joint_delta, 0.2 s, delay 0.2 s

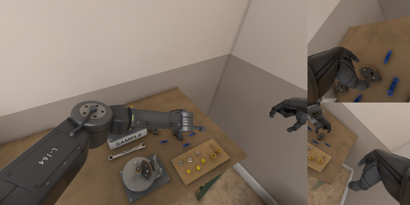R joints 113 101 -104 116 91 -62 -2, 420 -429 246, 0 0 -100, 95 30 0, 32, tips 13 9 105, 13 70 105, 5 37 62, -8 34 55, -18 33 50. L joints 79 -7 -108 69 45 -66 91, 543 -136 47, 0 0 -100, -100 6 0, 39, tips 13 -4 104, 13 -75 105, 5 -37 62, -8 -34 56, -18 -33 50. Torso joints 734. Base. Camera 136 -6 610, 73 -2 -68, -3 -100 0

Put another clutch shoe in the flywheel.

R500500500500500500500499t500500500i500500500m500500499r500500500l500500499 L464499511476468507490499t500500500m500500500r500500500l500500500 B500500500
